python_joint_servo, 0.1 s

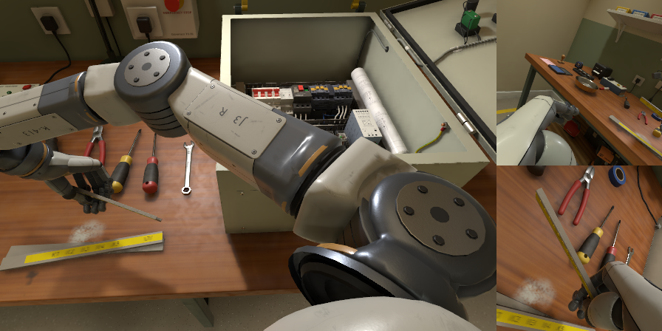R joints 91 2 -108 53 -89 92 -83, 491 -35 819, -45 17 -88, 53 -74 -41, 0, tips 14 63 115, 22 48 123, 4 46 123, -12 47 122, -27 55 109. L joints -42 21 53 108 117 -65 -13, 275 336 845, 39 -82 -42, -92 -36 -14, 96, tips 15 12 123, 21 -106 124, 4 -106 125, -13 -107 122, -28 -104 102. Torso joints 496. Camera 91 -55 1280, 42 -45 -79, -74 -68 0
right.servo_j([1.583, 0.044, -1.877, 0.921, -1.551, 1.607, -1.457])
right.gripper.move(0.000)
right.move_thumb(0.014, 0.063, 0.115)
right.move_index(0.022, 0.048, 0.123)
right.move_middle(0.004, 0.046, 0.123)
right.move_ring(-0.012, 0.047, 0.122)
right.move_little(-0.027, 0.055, 0.109)
left.servo_j([-0.739, 0.366, 0.929, 1.885, 2.046, -1.138, -0.229])
left.gripper.move(0.096)
left.move_thumb(0.015, 0.012, 0.123)
left.move_index(0.021, -0.106, 0.124)
left.move_middle(0.004, -0.106, 0.125)
left.move_ring(-0.013, -0.107, 0.122)
left.move_little(-0.028, -0.104, 0.102)
torso.move(0.496)

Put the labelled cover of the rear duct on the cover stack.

right.servo_j([1.570, 0.084, -1.841, 0.921, -1.519, 1.581, -1.503])
right.move_thumb(0.017, 0.065, 0.115)
right.move_index(0.020, 0.043, 0.120)
right.move_middle(0.004, 0.043, 0.122)
